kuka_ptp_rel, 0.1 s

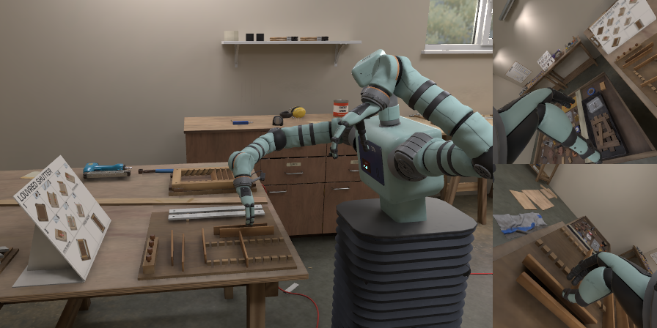R joints 82 41 -70 84 -94 64 124, 529 -8 865, 0 0 -100, 1 100 0, 15, tips 13 26 104, 20 53 106, 5 53 106. L joints 151 117 -90 127 146 -131 105, 342 375 1200, 0 0 -100, -94 -34 1, 81, tips 13 10 103, 18 -89 104, 3 -90 105. Torso joints 199. Base. Camera 709 1282 1441, -13 -95 -28, -99 13 0

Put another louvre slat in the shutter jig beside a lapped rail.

R: PTP_REL {A1 -0.57, A2 -0.13, A3 -0.23, A4 0.27, A5 -0.36, A6 -0.67, A7 0.35}
R: GRIP(13.9)
R: SET_index({index_x 0.0, index_y -1.0, index_z -1.0})
